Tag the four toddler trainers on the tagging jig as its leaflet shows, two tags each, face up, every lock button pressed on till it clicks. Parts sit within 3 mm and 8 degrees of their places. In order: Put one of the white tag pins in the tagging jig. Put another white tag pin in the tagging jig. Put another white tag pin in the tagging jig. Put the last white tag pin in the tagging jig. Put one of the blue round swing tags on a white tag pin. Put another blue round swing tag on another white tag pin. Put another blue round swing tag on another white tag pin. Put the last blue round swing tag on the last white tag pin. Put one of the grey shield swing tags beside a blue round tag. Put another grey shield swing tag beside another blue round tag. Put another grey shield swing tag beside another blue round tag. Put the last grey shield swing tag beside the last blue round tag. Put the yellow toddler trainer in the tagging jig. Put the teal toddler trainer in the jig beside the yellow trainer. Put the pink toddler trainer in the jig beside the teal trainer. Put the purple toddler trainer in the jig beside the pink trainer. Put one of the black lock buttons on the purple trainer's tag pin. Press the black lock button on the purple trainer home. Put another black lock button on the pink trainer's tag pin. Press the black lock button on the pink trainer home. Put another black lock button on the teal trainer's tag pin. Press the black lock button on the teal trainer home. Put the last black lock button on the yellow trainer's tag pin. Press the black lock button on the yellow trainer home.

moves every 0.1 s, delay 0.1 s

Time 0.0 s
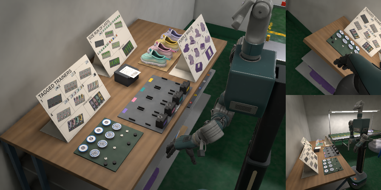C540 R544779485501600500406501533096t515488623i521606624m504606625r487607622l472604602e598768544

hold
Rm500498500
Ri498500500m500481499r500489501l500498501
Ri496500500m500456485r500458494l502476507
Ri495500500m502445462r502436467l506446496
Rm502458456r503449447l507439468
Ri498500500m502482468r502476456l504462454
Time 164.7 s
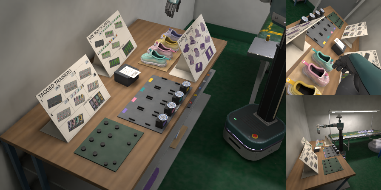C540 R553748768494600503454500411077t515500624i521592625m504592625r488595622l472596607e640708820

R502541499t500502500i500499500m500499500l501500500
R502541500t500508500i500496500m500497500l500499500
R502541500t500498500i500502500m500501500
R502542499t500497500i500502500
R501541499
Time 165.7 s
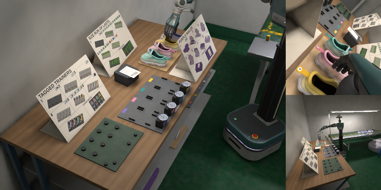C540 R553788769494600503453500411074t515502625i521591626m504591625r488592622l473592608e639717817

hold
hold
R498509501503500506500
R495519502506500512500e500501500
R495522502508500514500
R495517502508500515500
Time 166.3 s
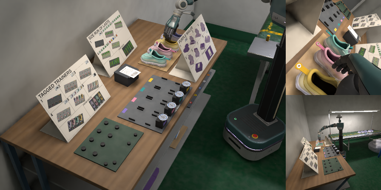C540 R551792769486599507453500412074t515502625i521591626m504591625r488592622l473592608e639718817

R497515502508500515500
R498514502508500515500
R497513501508500515500
R497514501507500514500
R497515500506499511500
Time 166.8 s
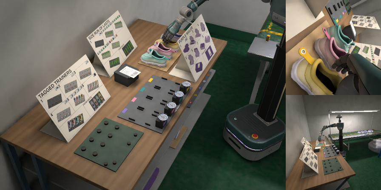C540 R547800771461590521453500412074t515502625i521591626m504591625r488592622l473592608e640718818

R497515501504499508500
R498509501
hold
R502499499
hold
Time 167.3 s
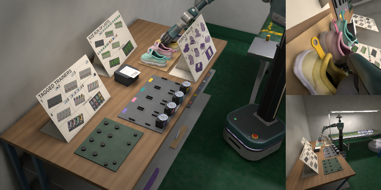C540 R545806773451583526454500411074t515502625i521591626m504591625r488592622l473592608e640722817

hold
hold
R503499498
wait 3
Rt500502500i500496500m500495500r500495500l500495501
Rt500508500i500490500m500490500r500489500l500489501
Rt500509500i500489500m500488500r500488500l500488501
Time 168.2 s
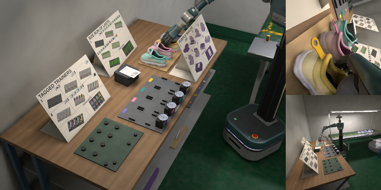C540 R545806772451583526454500411071t515503625i521589626m504589626r488589622l473588609e640722817

Rt500509500i500489500m500500499r500488500
Rt500496500i500488500m500503500r499500500l499492499
Rt500505500i500499500m500498500r500499500l500501499
Rt500515499i500497499m500494499r500499500
Rt501525498i500496499m500492499r500497500l500504500
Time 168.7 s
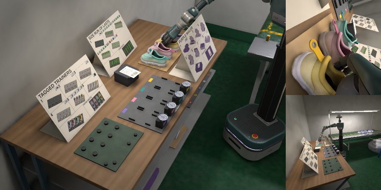C540 R545806772451583526454500411062t515505625i521579626m504585626r487581622l472577609e640722817

Rt501520498i499492499
Rt501520498i499488499m500491499l500497500
Rt501520498i499487499m500490499r501496499l500496500
Ri500487498m500490498l500496500
Rt500520497m500491499r500496499
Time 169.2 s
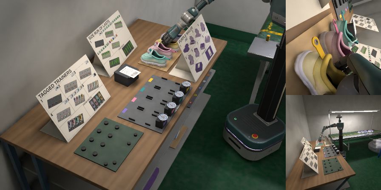C540 R545806772451583526454500411053t516511625i521578626m504580625r488579621l472576609e640722817

R503496499
R502488499
R500477500
R497466502r500497500
R495458504t500520497i500487498m501491498l500496500
R493451504
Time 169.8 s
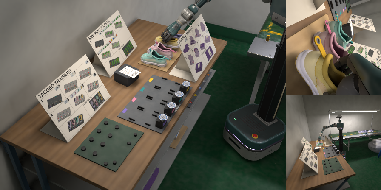C540 R544798773451583526454500411048t516514624i521576625m504578625r487577621l472575609e641718819

R492449504
R492448505t499519497m500492499r500497500l500498500
R493453504
R494461503
R496473502
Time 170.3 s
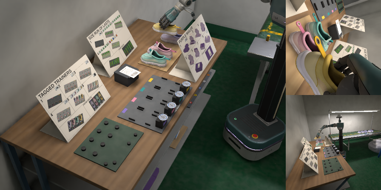C540 R539773776451583525454500411042t515517624i521573625m504575625r487574621l472571609e643711822

R499486501t501520496i500488498m500492498r500498500l500498500
hold
hold
hold
Ri499489498r500498500l500499500 B502501500
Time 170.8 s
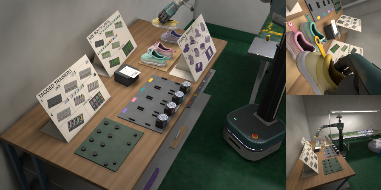C540 R537766776451583525454500411038t515519624i522571625m504573625r487572621l472569609e643710822

B509504501
B519508502
Rm500494499r500498500 B530513503
Rt501519496i500488497m500492498l501499500 B539517505
R500500496501501500500 B546520506
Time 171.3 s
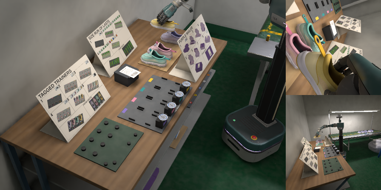C540 R533766770450583525454499411036t515520624i521570625m504572625r487571621l472568609e639710816

Rr500497499l500498500 B549522506
B551523505
B551523505
B548521505
B542519505
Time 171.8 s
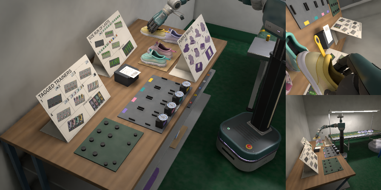C540 R515766742450583525455500411034t515520624i521569625m504570625r487569621l472566609e620710791

B535516504
B527512503
R503498501 B517507502
hold
hold
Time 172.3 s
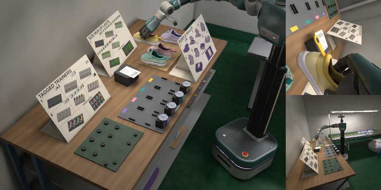C540 R504766724450583524457500410033t515521624i521568625m504570625r487569621l472566609e609710774

hold
hold
hold
hold
hold
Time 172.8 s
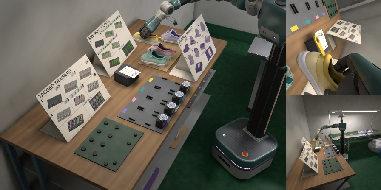C540 R505766725450583524457500410033t515521624i521568625m504570625r487569621l472566609e609710774

hold
hold
hold
R502497497
R500491484
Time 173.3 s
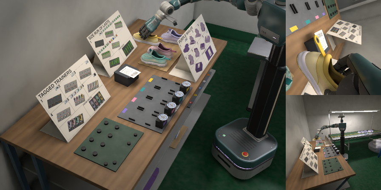C540 R504766724450583524457500410033t515521624i521568625m504570625r487569621l472566609e609710774

R498485468500500501500
R496486454
R495491446
R494496443
R494498442499501501500
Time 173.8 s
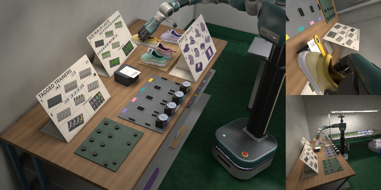C540 R502761707449583524457500410033t515521624i521568625m504570625r487569621l472566609e602714767

R497498442
R501498442
R509497444e483506468
R519498447500500501500e488504475
R533498458
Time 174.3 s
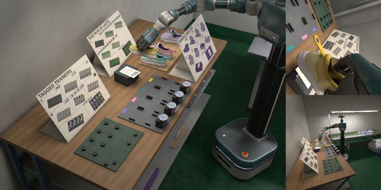C540 R501761677449583524456499410033t515521624i521568625m504570625r487569621l472566609e591720749

R546500471499500501500
R554505485499500501500
R554512495t502518496m500495499
R545524499
R534534499500500500500
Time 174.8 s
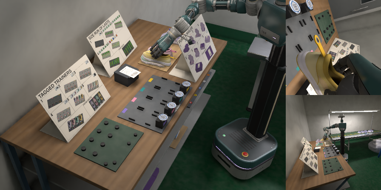C540 R524763664448582524456498410033t515521624i521568625m504570625r487569621l472566609e592722750

R523541499
R515544499
R510545499e503514497
R506545499
R503541499
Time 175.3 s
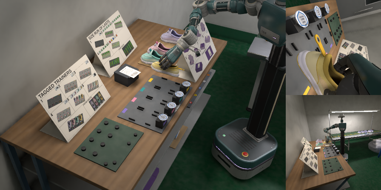C540 R535784664448582524455498411033t516521624i521568625m504570625r487569621l472566609e595730752

R502534500
R502519500
R502506500
hold
hold
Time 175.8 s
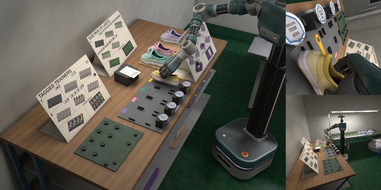C540 R535799664448582524455498411033t516521624i521568625m504570625r487569621l472566609e596736750

hold
hold
R500498500t500517497r501498500
hold
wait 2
R503505499
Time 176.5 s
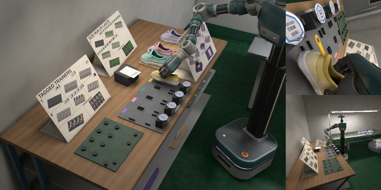C540 R535799664448582524455498411033t516521624i521568625m504570625r488568621l472566609e596735750

R505510497500499500500
R506512496
R505509497
R504505498
R502501499
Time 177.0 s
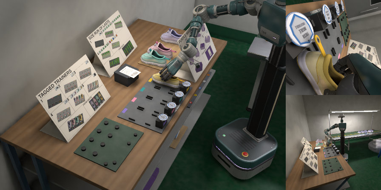C540 R537804663448582524456498410033t516521624i521568625m504570625r488568621l472566609e597738749

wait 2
R502499500
R502500500
R502502500
R501503500
R501504499
R501504499
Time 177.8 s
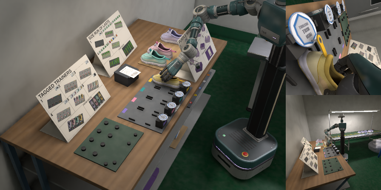C540 R537805663448582523456498410033t516521624i521568625m504570625r488568621l472566609e597739748

R501505499
R501505500
hold
R501504500
hold
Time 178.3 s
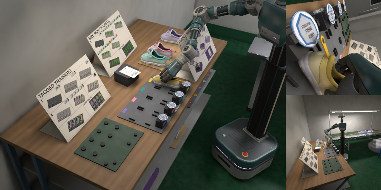C540 R537806662447582523456497410032t514521624i521568625m504570625r488569621l472566609e597740748

hold
R502500501t503517496i499491498m500494498r500497499
R502496501
R501492501
R501489500
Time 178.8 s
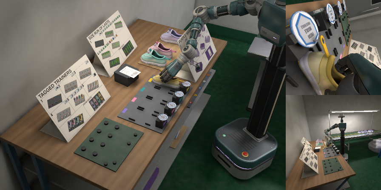C540 R537806662448582524456498410032t515522624i521568625m504569625r488568621l472566609e597739748

R502491499
hold
hold
R501499500
hold
R502499501501499501500
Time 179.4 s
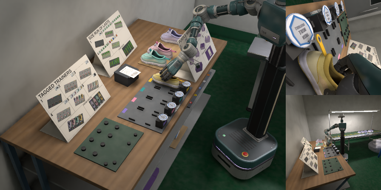C540 R537803662448582523456498410032t516521624i521568625m504569625r488567621l472566609e597738748

R503499502501498501500
R503499501501498501500
hold
hold
R502499499
Rt499517496i500490498
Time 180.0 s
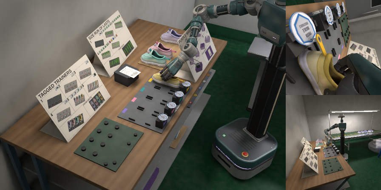C540 R537803663446581523458498409032t516521624i521568625m504569625r488567621l472566609e597738749

hold
hold
R502500500
hold
hold
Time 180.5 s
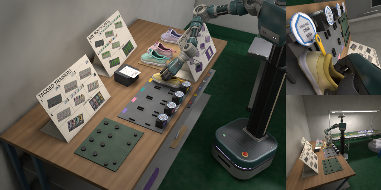C540 R537803663446581523458498409032t516521624i521568625m504569625r488568621l472566609e597738749

hold
R502498499500500499500
R502497499
R501497500500500499500
hold
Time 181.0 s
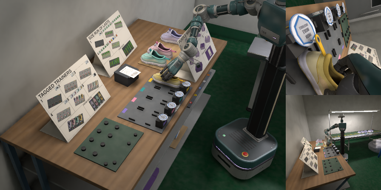C540 R537803663447582523458499409032t516521624i521568625m504569625r488568621l472566609e597738749

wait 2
R502499500
hold
R502501500
R502503499
R502504499
R502503499
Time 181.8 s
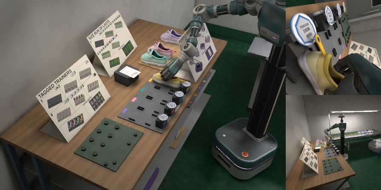C540 R537804663447582523458499409032t516521624i521568625m504569625r488568621l472566609e597738749

R501503500
R501503499
R501503499
R501503499
hold
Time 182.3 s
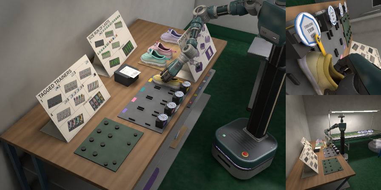C540 R537806663447582523458499409032t516521624i521568625m504569625r488568621l472566609e597739748

hold
hold
hold
Rt499513497i500493498m500496499
Rt500504500i500497500m500499500r500499500
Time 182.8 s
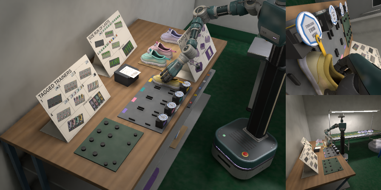C540 R537806663447582523458499409032t515521624i521568625m504569625r488568621l472566609e597739748

Rt500499500i500501500m500501500r500501500l500501500
Rt500499500i500501500m500501500r500502500l500502500
Rt500499500i500502500m500502500r500502500l500503500
Rt500499500i500502500m500502500r500503500l500503500
Rt500496500i500507500m500506500r500506500l500507500
Rt500490499i500514499m500511499r500512501l501514500
